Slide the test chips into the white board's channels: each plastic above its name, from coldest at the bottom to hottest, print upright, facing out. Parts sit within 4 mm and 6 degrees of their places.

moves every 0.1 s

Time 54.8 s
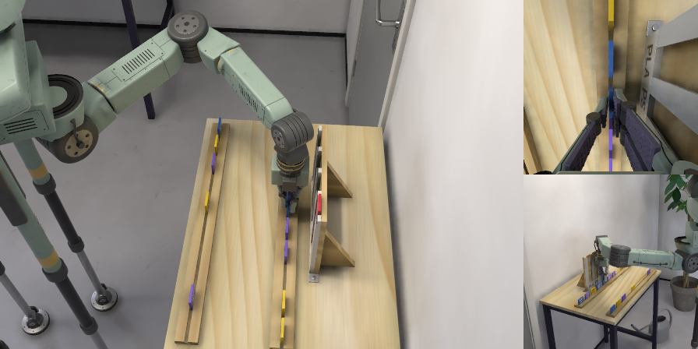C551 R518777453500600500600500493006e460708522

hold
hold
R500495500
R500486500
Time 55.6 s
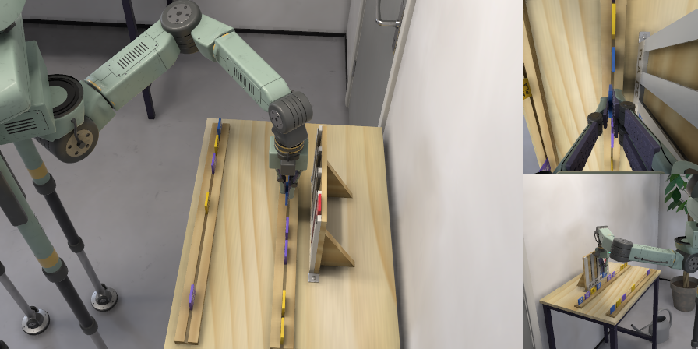C551 R516760453501600500600499493005e458700522

R499448490
R503449485e506479481
R507450482e509481477
R511451480
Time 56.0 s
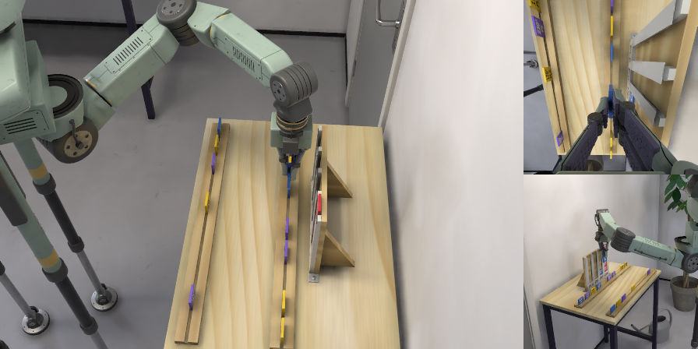C551 R518737447500600500600500493005e459690514

R516457480
R522463480
R526474482
R527489486
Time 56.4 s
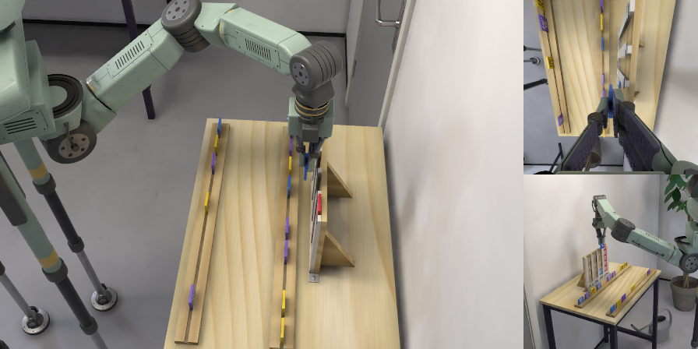C551 R526720438499600500600501493005e465684500

R522502491
R513510496
R505510499
R501505500
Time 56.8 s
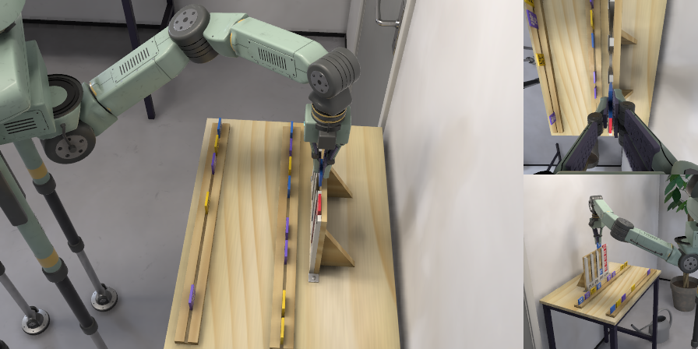C551 R533723436500600500600500493005e468685494

hold
hold
R499504500
R499509500
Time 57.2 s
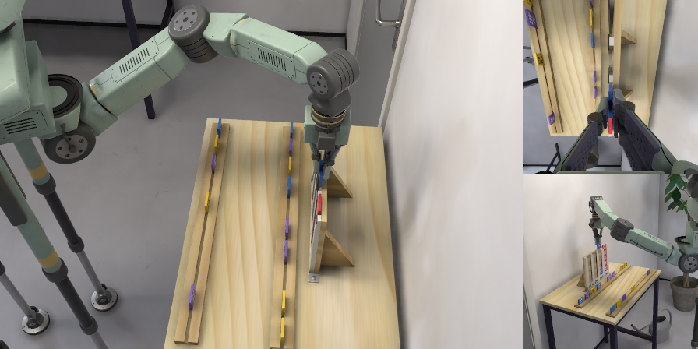C551 R532724436500600500600500493005e468686495

R500512500
R501514500
R500514500
R500512500500500500514
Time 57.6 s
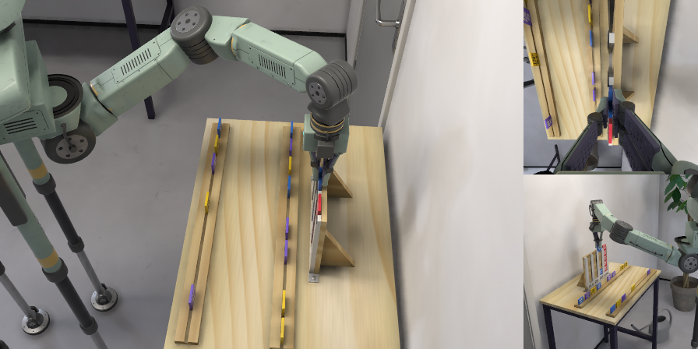C551 R533729436500600500600500493005e469688497

R500506500
R500502500
hold
hold
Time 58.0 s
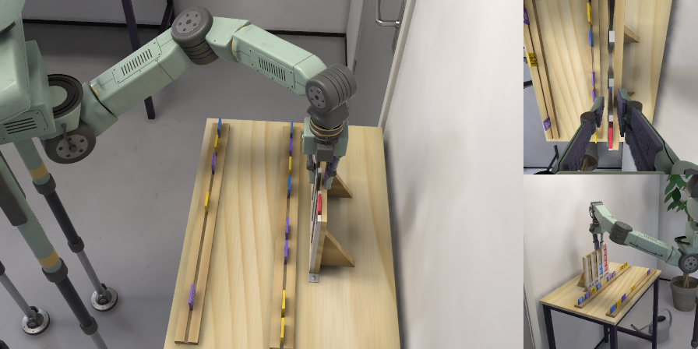C551 R533731436500600500600500493020e469689497

hold
R499495501
R496491504
R487492514
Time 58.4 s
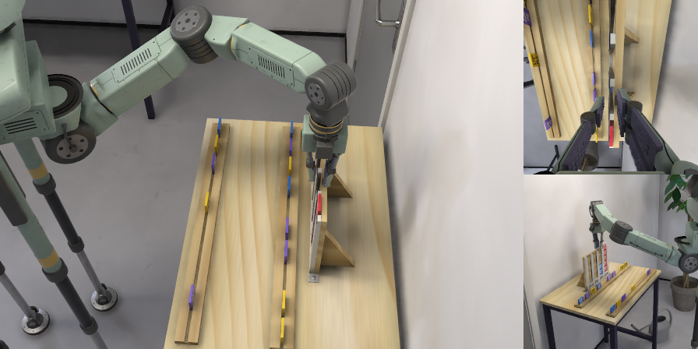C551 R532729436500600500600500493020e468688498

R479497525
R475502535
R475507540e476505540
R482513543
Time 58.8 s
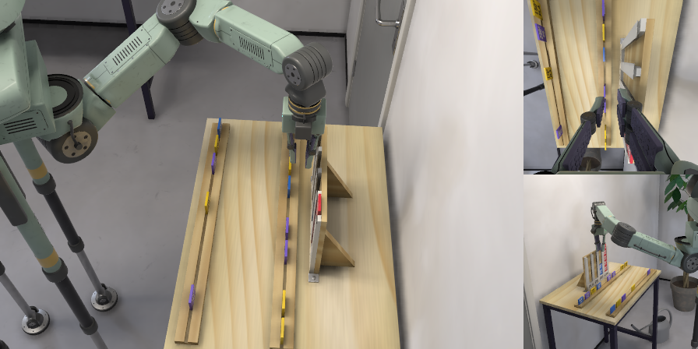C551 R522730450501600500600499493020e458687513

R491519545
R497522547
R501523545
R503524545
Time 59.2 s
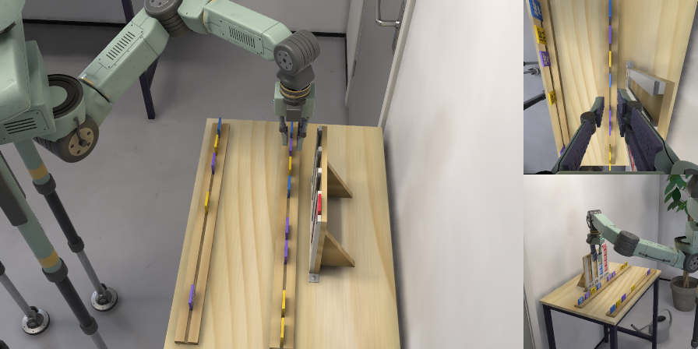C551 R520739471500600500600500493020e450693526

R503524544
R503523545
R503523545
R503524545
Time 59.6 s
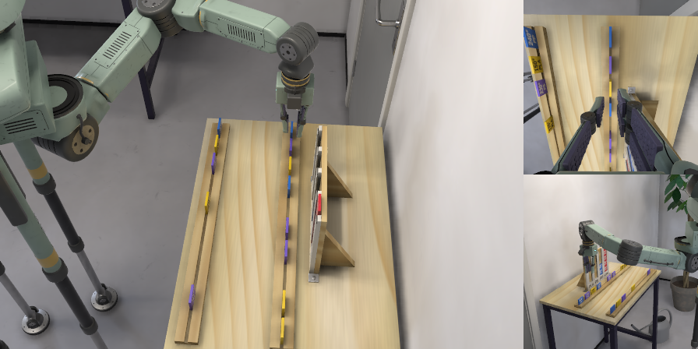C551 R521749490500600499600500493020e443699535

R503524545e488518514
R502524543
R502526542
R502527534
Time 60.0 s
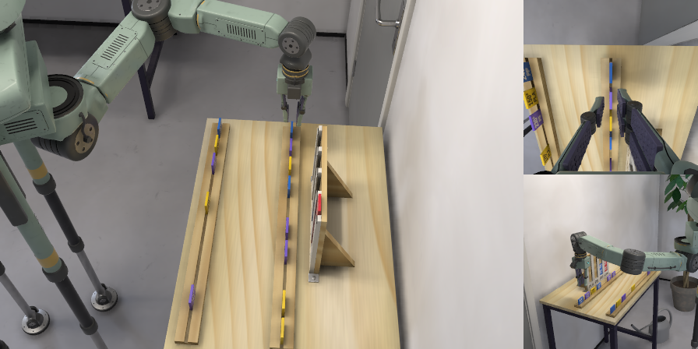C551 R522760510500600499600500493020e437707540

R502527525
R501522513
R500515504
R500508500
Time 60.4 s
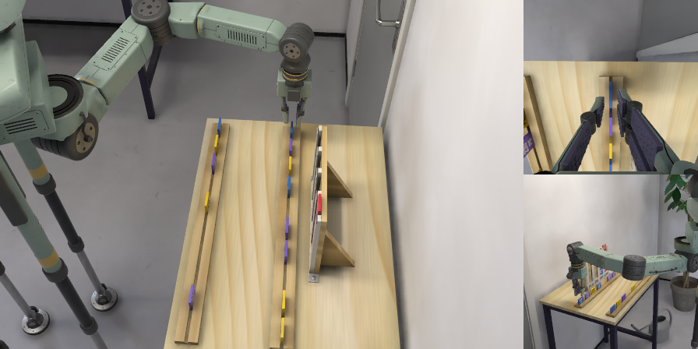C551 R522770517500600500600500493020e436712542

hold
hold
hold
R500508499
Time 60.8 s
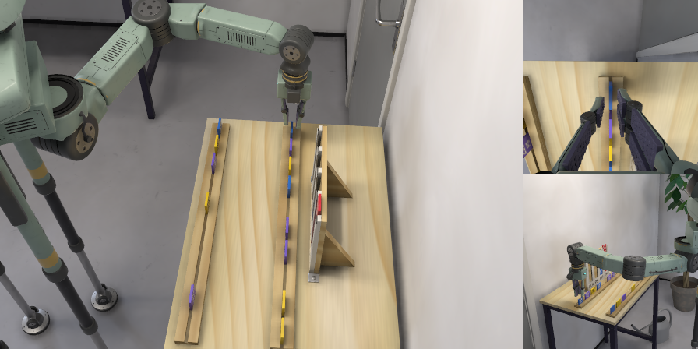C551 R522771517500600500600500493020e436712542

R500516499
R500516500
R500511500
hold
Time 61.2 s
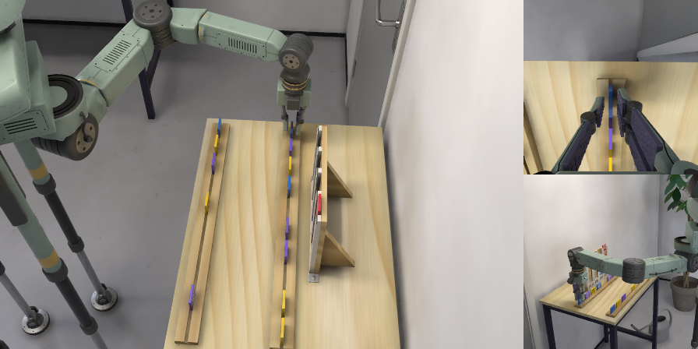C551 R522777516500600500600500493020e436715543

R500501500
R500500500500500500480
hold
hold
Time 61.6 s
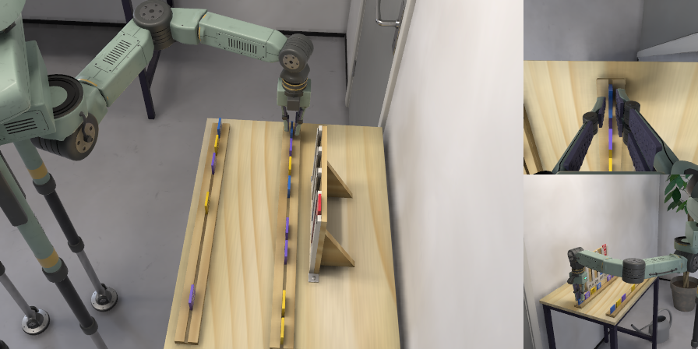C551 R522777516500600500600500493012e436715543

hold
hold
hold
R500499500
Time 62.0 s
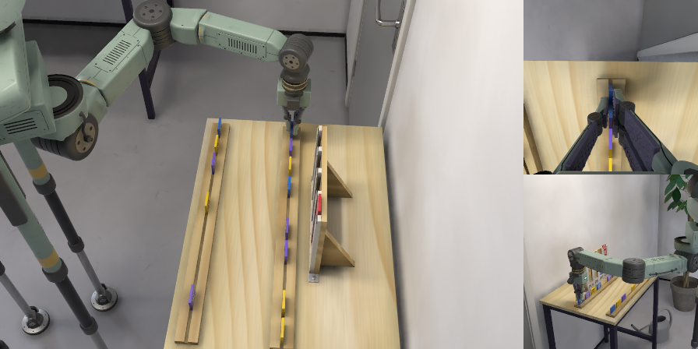C551 R522777516500600500600500493005e436715543

R500491500
R500482500
R498470500
R496463498
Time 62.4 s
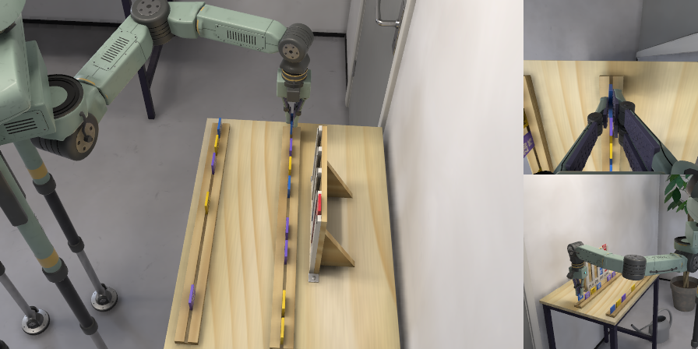C551 R522767516500600500600500493005e435711542

R496461487
R496463475
R498467464
R499472458
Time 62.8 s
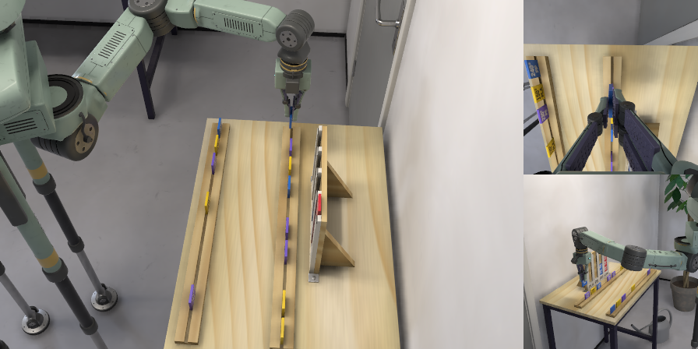C551 R521752504500600500600500493005e437702539

R500475456e516488486
R500476455
R500476454
R500475454
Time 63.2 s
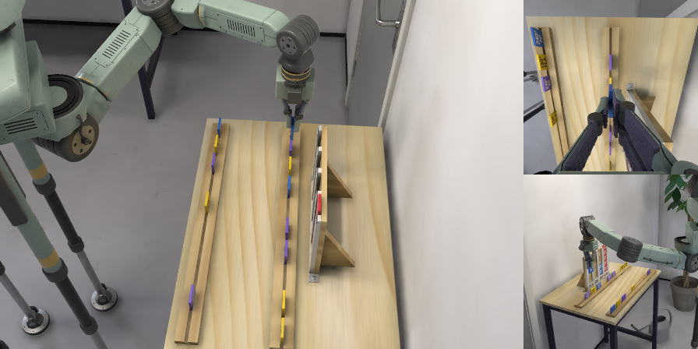C551 R520741484500600500600500493005e444696532

R501475455
R501475454
R500476455
R501476454
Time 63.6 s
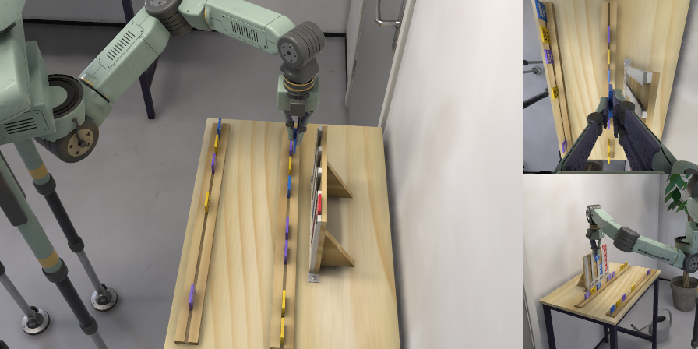C551 R521730464500600500600500493005e452688521

R504477455
R508478454
R515482457e524495462
R521486462
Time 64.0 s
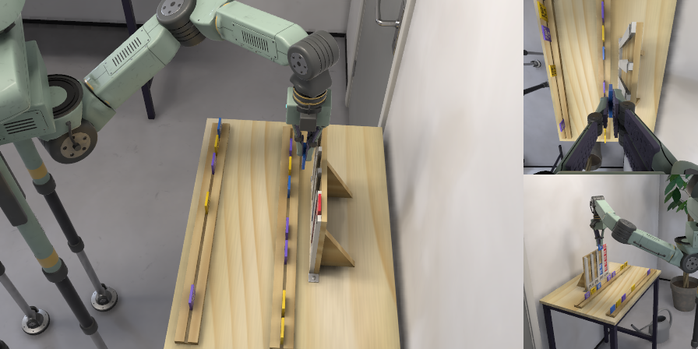C551 R526721444499600500600501493005e461684506

R522494469
R519501477
R512507488
R505511496
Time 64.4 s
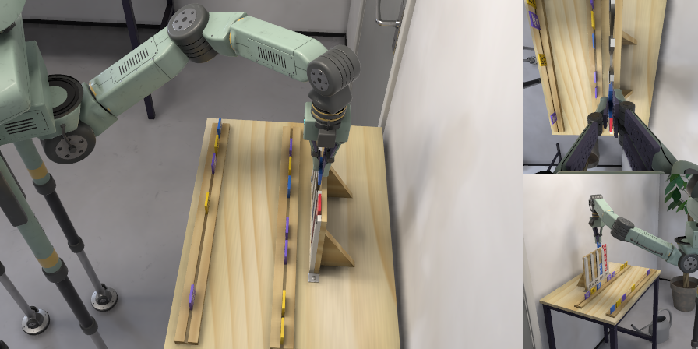C551 R532722436500600500600500493005e468685494

hold
R500502500
hold
hold
R500504500
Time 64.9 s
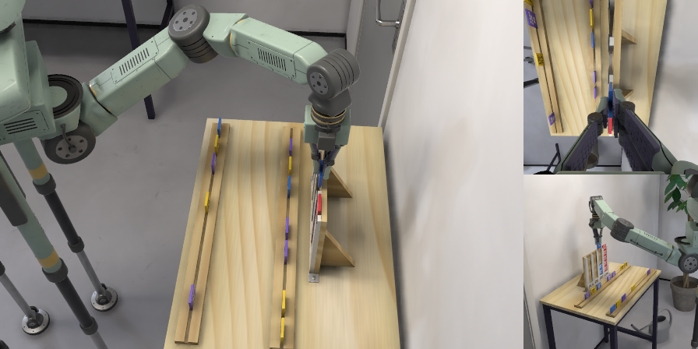C551 R533723436500600500600500493005e468685495

R500509500
R500512500
R500514500
R500514500
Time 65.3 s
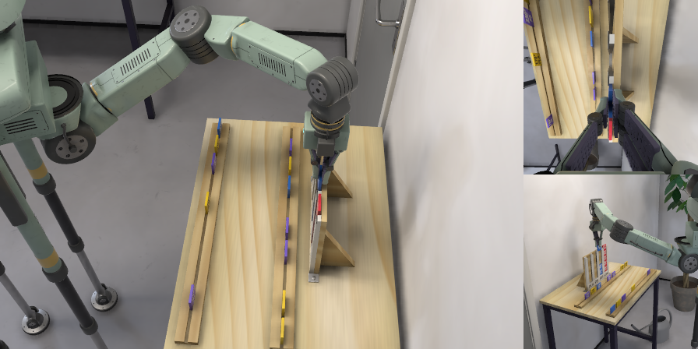C551 R532728435500600500600500493005e468687496

R501512500500500500514
hold
R500502500
hold
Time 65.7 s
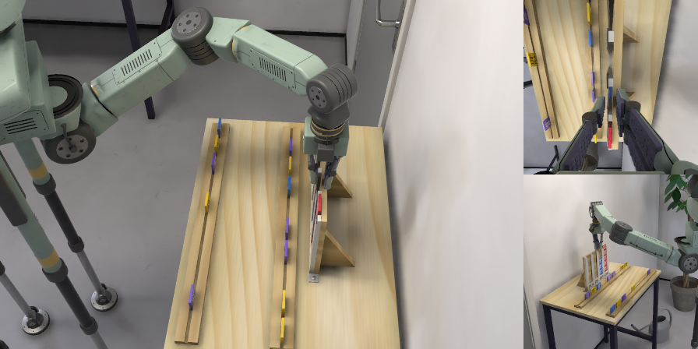C551 R533731436500600500600500493020e469689497

hold
hold
R499493500
R497487501
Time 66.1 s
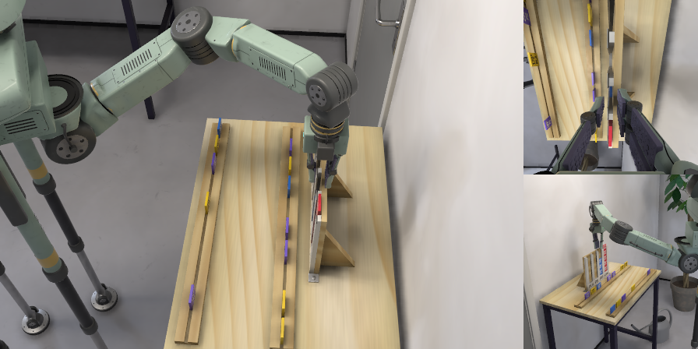C551 R532729436500600500600500493020e469688497

R486488508
R475495516
R469503523
R469511527
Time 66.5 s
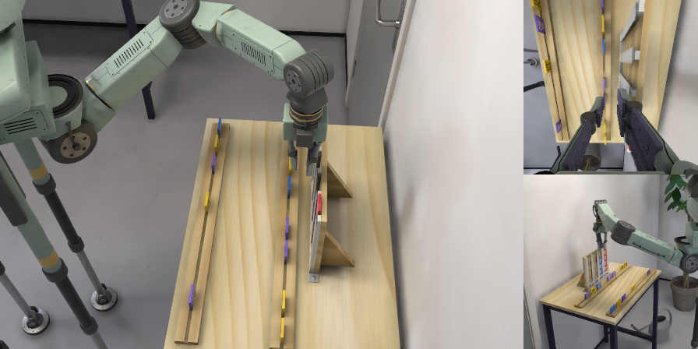C551 R522728443501600500600499493020e462685506

R477523531
R487534535e484518534
R498540535e489523528
R504544534e491524524
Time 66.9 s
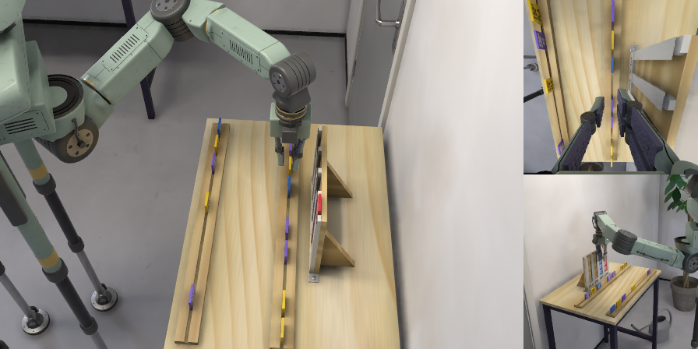C551 R517744458500600500600500493020e454692521

R505545530
R505546526
R504545518
R502541511
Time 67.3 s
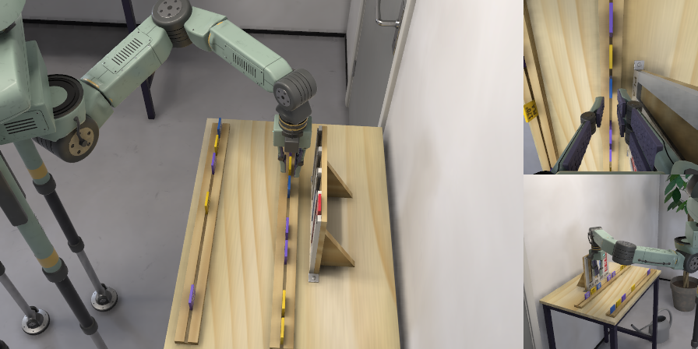C551 R519764468500600500600500493020e452702528

R500530505
R500518501
R500508500
hold
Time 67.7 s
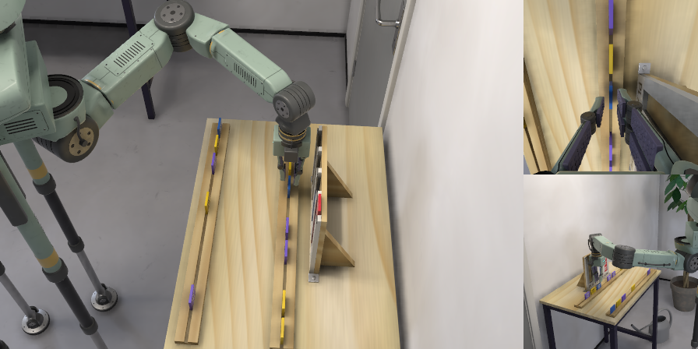C551 R519771469500600500600500493020e452706529

hold
hold
R500509500
R500517500
R501516500
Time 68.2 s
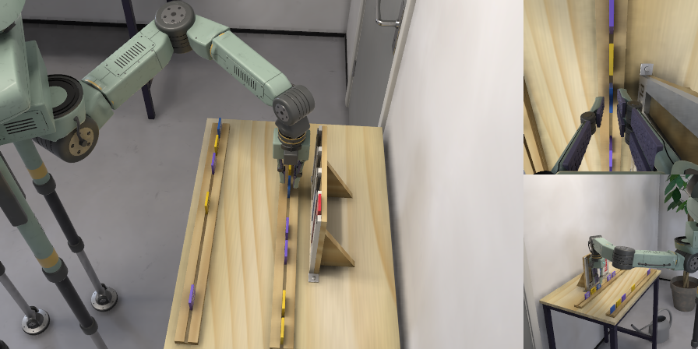C551 R519775469500600500600500493020e453708530

R500510500
R500505500
hold
hold
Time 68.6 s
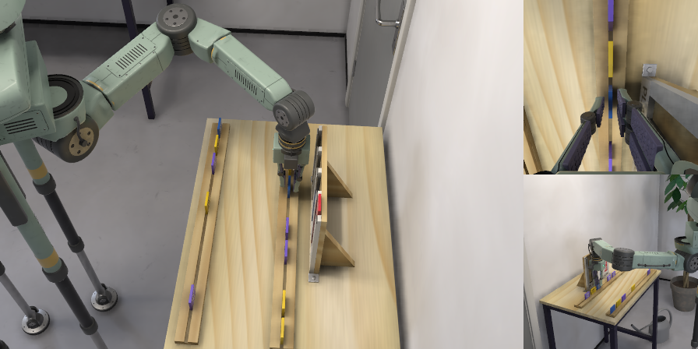C551 R519777469500600500600500493020e453709530

R500500500500500500480
hold
hold
hold
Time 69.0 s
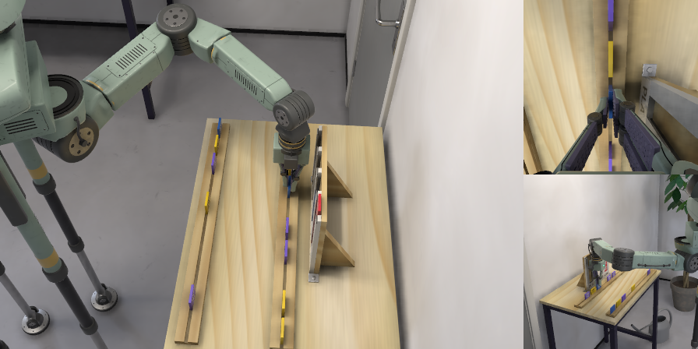C551 R519777469500600500600500493006e453709530

hold
hold
R500498500
R500491500
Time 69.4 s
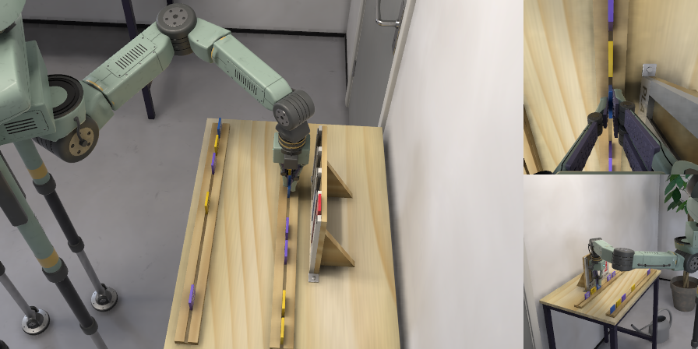C551 R519777469500600500600500493005e453709530

R499482500
R497470500
R496459498e496483498
R497454492e500481493
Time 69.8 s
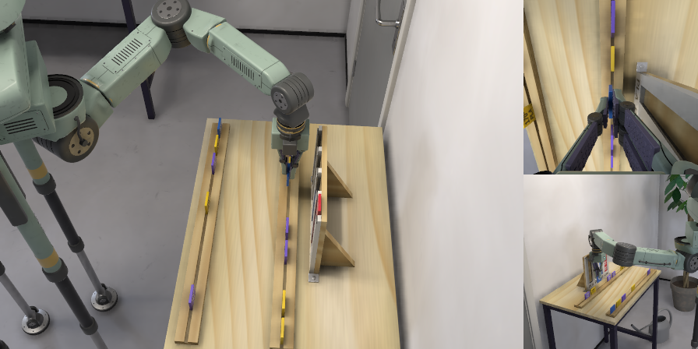C551 R518762468500600500600500493005e451703529

R499453484e504478487
R501456478e509478482
R503456474e511479479
R504457472e512480476
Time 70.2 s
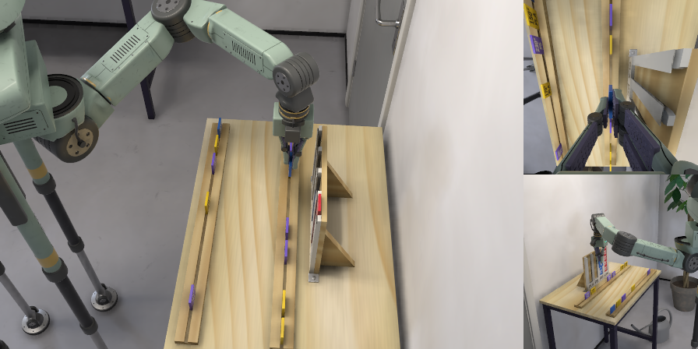C551 R519742458500600500600500493005e454693522

R504460472
R507461471
R510461470
R517468471
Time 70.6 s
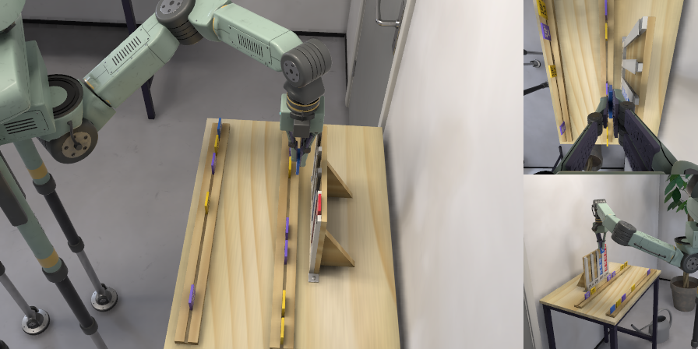C551 R522724445500600500600500493005e460685509

R523477473
R524489478
R521500484
R514507490
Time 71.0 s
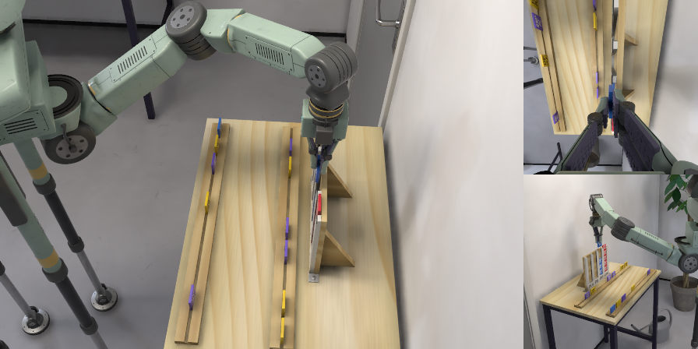C551 R532721436499600500600501493005e467684495

R506511496
R501507500
hold
hold
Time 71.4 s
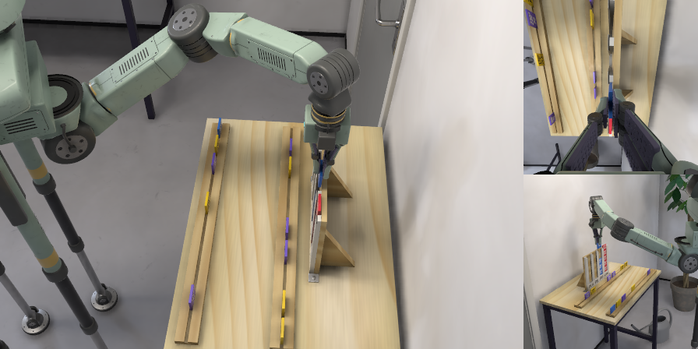C551 R533723436500600500600500493005e468685494

R500505500
R501509501
R501512501
R500514501
